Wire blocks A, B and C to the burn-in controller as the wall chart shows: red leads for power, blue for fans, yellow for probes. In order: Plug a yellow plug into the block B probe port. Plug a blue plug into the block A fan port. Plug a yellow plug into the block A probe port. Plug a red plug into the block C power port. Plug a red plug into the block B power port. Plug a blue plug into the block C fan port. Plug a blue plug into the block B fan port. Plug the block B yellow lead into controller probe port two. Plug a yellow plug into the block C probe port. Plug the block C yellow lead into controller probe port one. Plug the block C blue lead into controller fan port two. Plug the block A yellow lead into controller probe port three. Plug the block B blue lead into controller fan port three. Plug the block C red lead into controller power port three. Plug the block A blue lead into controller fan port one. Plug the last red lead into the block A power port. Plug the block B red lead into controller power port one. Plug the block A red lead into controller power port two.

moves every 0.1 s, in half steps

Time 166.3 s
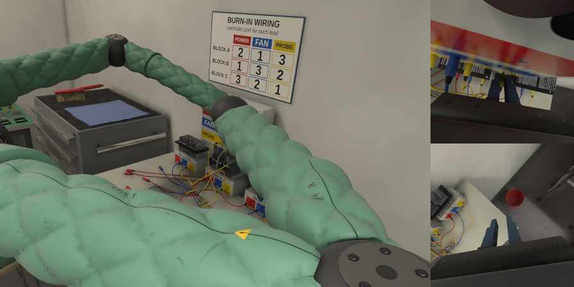C523 R535602412542591505512500401020e524546284 L537623513534588533570500428011e409539550

L509496514
L509496514
hold
hold
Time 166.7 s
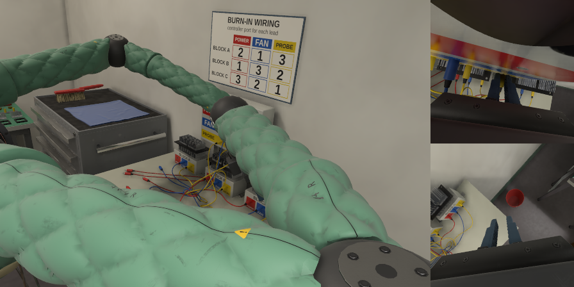C523 R535602412542591505512500401020e524546284 L538623514534588533569500428011e409540550

L500496506
L497496503
L496496501
L494496500
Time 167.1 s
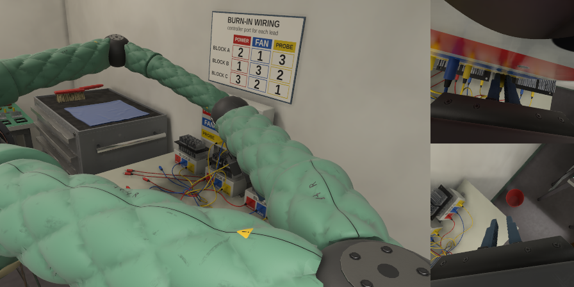C523 R535602412542591505512500401020e524546284 L538623514535587534569500428011e409539550

hold
hold
L494496500500500500510
L496496501
hold
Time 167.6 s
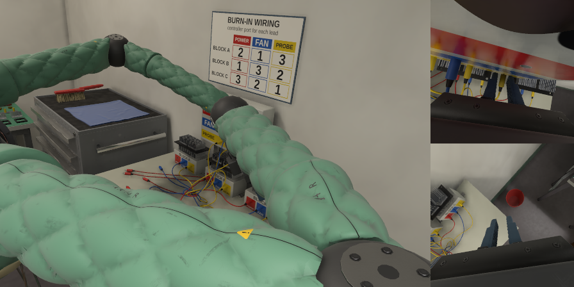C523 R535602412542591505512500401020e524546284 L537622514535587534569500428021e408539551

L499496499
hold
hold
hold
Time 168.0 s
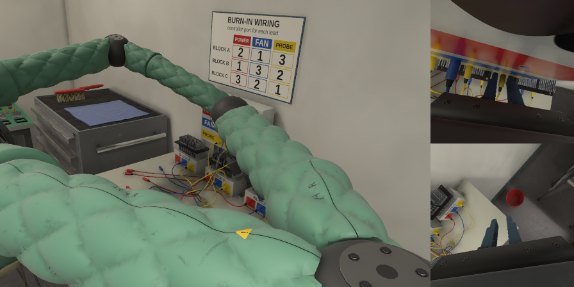C523 R535602412542591505512500401020e524546284 L537622514535587534570500428020e409539550

L490476493
R494496503 L481452485
R482500516500506500500 L460434478
R465508530499512499500 L437430478
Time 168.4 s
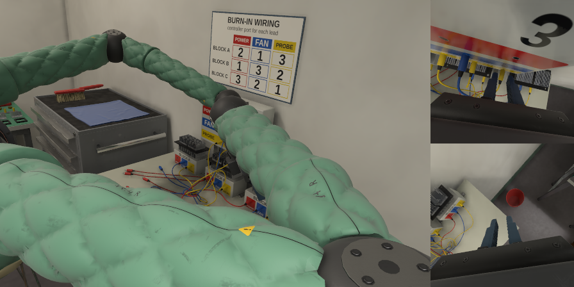C523 R534602413542591505511500401020e525545286 L534614511535587534569500428021e406534551

R450522549499526496500 L418436493
R440534562500538494500e554464628 L404446507
R439542563500544494500e550464646 L398456521
R440544559500548494500 L396462527
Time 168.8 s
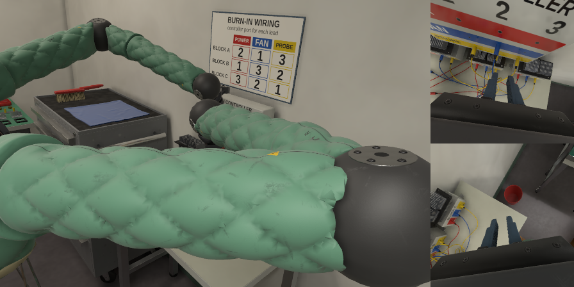C523 R523610425545589493486500401020e535537311 L515603511536587534569500428021e390526559

R441548552499548496500 L397466528
R444550549499548496500 L397468531e417488531
R446550547497550494500 L397472534500498503500e411490531
R444552549497550494500 L396478538499494501500e408496528
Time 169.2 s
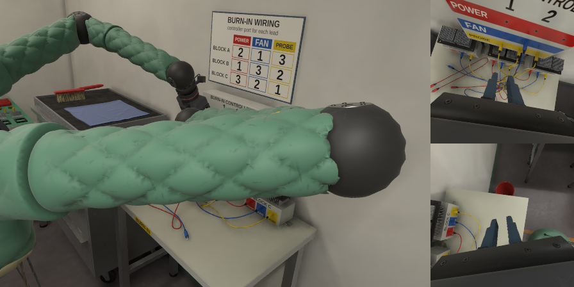C523 R511621436543587476451500413020e541537341 L493596518535587534570500428021e370522566

R443556550497550494500 L395480543499492501500
R443558548497548494500e502538630 L393484544499490501500
R446558545496546496500e499542613 L397488543499490501500
R446564545496548496500e496552608 L396490544500488503500
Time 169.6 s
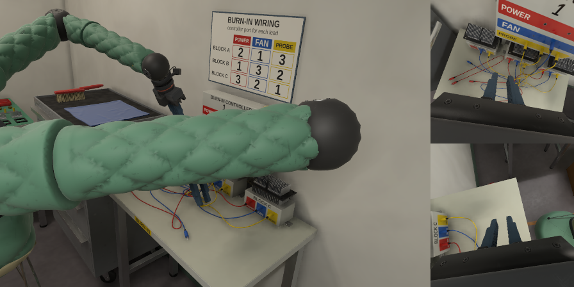C523 R499634447534585459423500436020e542544368 L471593528533588535574499433021e347522572

R448570545497546497500e492560598 L397492545500486503500
R451576542496544499500 L396494544499484501500
R459576533496538499500 L396500544497482503500
R468572525499530499500 L397500545497480503500e402522503
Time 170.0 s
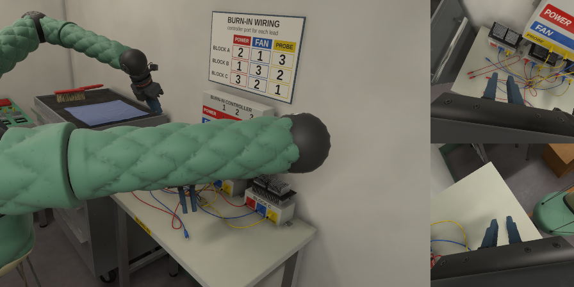C523 R489650456520582447407500464020e540557386 L449593538528588538581500442021e323526574

R482554513500516500500 L400502545499480501500
R492538503500506500500 L399504544499480501500
R497518500 L402508544497480503500
R499508499 L399512547499478504500e408540489
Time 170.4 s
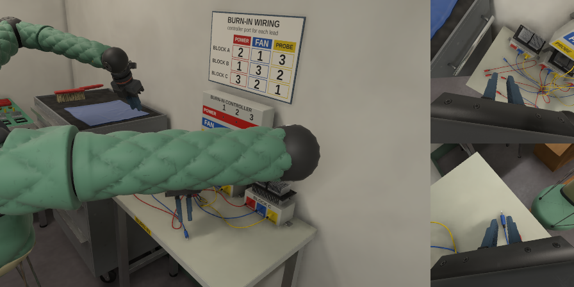C523 R487659458516582445404500471020e540563391 L427595548521589540589499454021e299533573

R501500499501502501500 L402516547499476501500e411538483
L406518545499476501500
L410520541497478503500
L426520534499482501500
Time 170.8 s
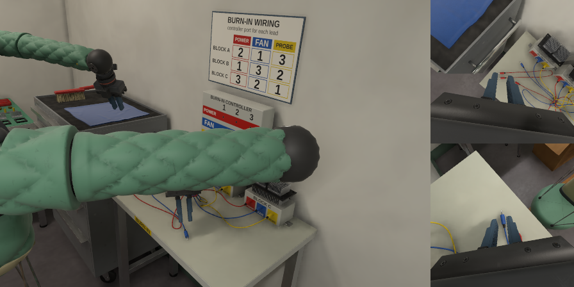C523 R487660458515582445404499472020e540564390 L407599558513590541595500470021e278542568

L442516528499486501500
L461512518499490501500
L482504507
L494500500501498501500
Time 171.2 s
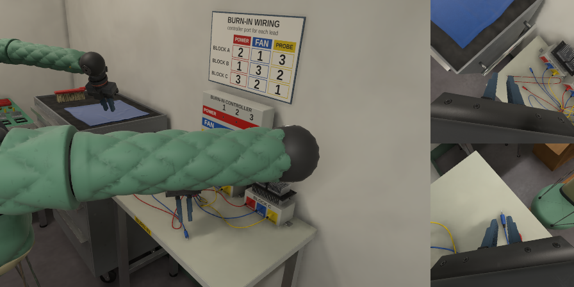C523 R487660458515582445404499472020e540564390 L398602563510591541597500477021e269548565

hold
hold
hold
hold
R499498496 L501494496
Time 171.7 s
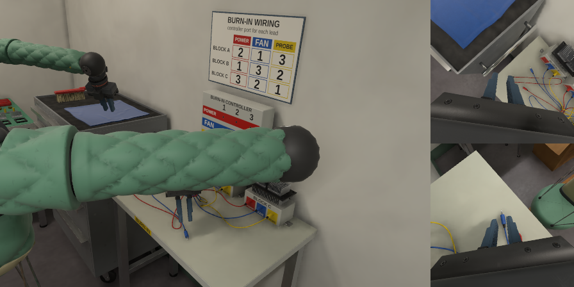C523 R487660458515582445404499472020e540564390 L398602563509591541597500477021e269548565

R501500493 L503494494
hold
hold
hold
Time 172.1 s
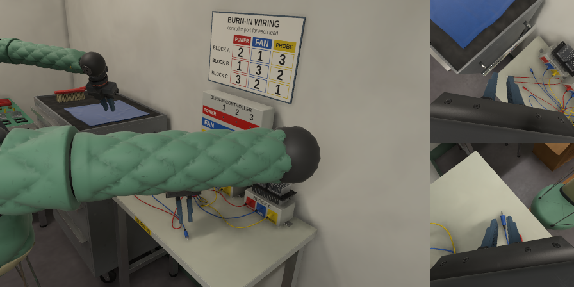C523 R487660458515582445404499472020e540564390 L398602563509591541597500477021e270548565

hold
R501512493501500499500
R504528490503502500500
R504536490
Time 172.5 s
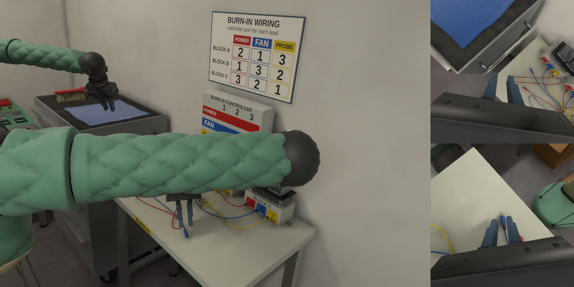C523 R488664457515583446404500473020e540566389 L398602563509591541597500477021e270548565

R503534491
R500526494
R500518497
R499508499501502499500
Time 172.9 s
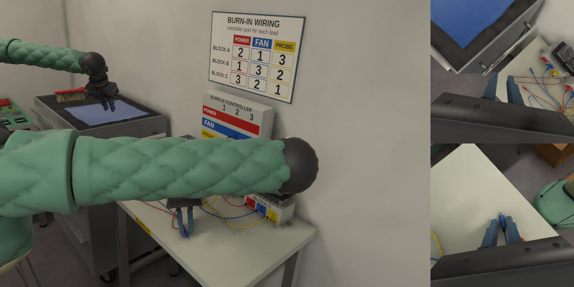C523 R488670456515583446404500473020e540569389 L398602563509591541597500477021e270548565

hold
hold
R501496499500500500480
hold
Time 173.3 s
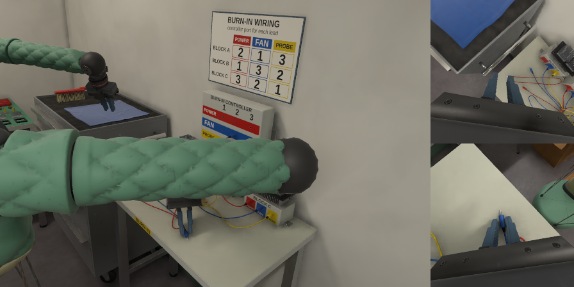C523 R488670456515583446403500474011e540570389 L398602563509591541597500477021e270548565

R500498497
hold
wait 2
R501474490
R507450479501498501500e507468479
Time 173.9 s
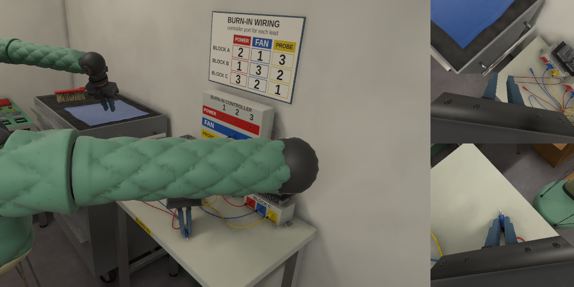C523 R488668455515583446403500474010e540569388 L398602563509591541597500477021e270548565

R514430460501494501500
R522420446500486500500
R526418464499468499500
R528422494499454499500
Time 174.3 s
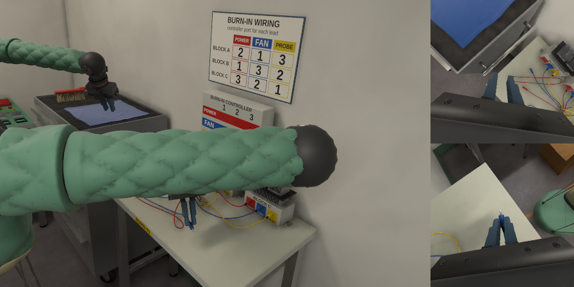C523 R492652448522583449408500461010e542557377 L398602562509591541597500477021e269547565

R527430518497446500500
R527438529497444500500e493446513
R526442534500444500500e490448513
R523448536501446499500e493454507
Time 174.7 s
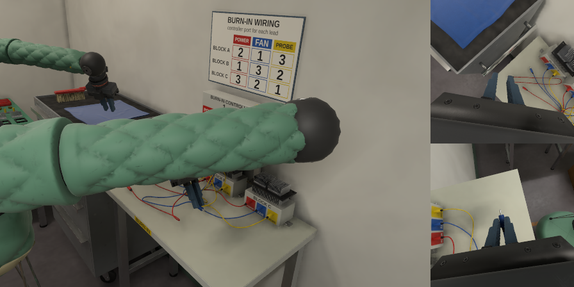C523 R498639453540583460430499428010e541545378 L398602563509591541597500477021e269548565

R526448542501442499500
R526450545500442500500 L500496494
R523452548500444500500
R525454552501444499500
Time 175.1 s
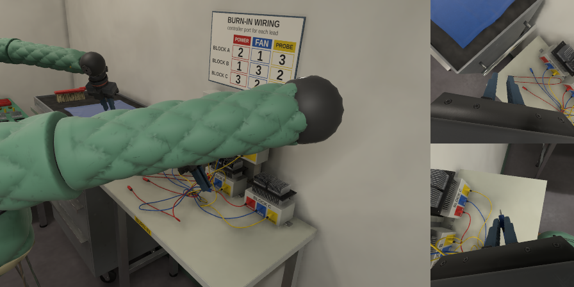C523 R503629463553583480466500406010e540536377 L398602563509591541597500477021e270548565

R526454556501444499500
R526456556500444500500e496468485
R526458556500444500500e494472486
R528458560501444499500
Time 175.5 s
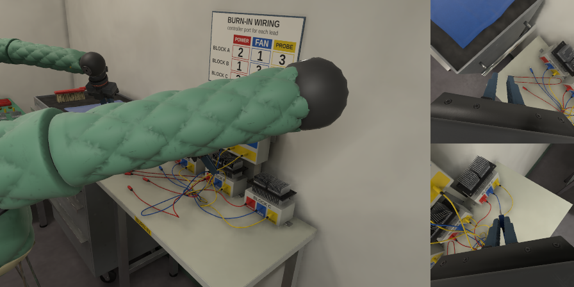C523 R509620476557582503507499400010e539529373 L398602563509591541597500477021e270548565

R531460566503444500500
R534462569501444501500
R538464573500446500500
R544466579501448499500e500498497
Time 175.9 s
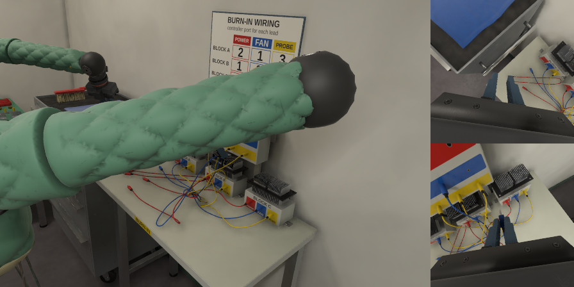C523 R516612492551582526547499412010e539526368 L398602563509591541597500477021e270548565

R546476573503458500500e499504510
R550482569501468501500e502510516
R540492550501480501500e502514521
R529498531
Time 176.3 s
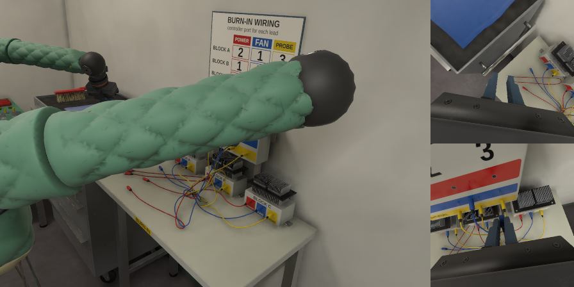C523 R526608506543582538567500426010e539526369 L398602563509591541597500477021e270548565

R516498513
R507496504500500500500
hold
hold
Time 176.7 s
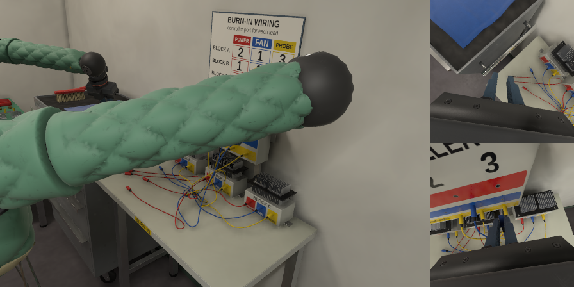C523 R528608509542582538568500426010e539527370 L398602563509591541597500477021e269548565

hold
hold
hold
R501498496
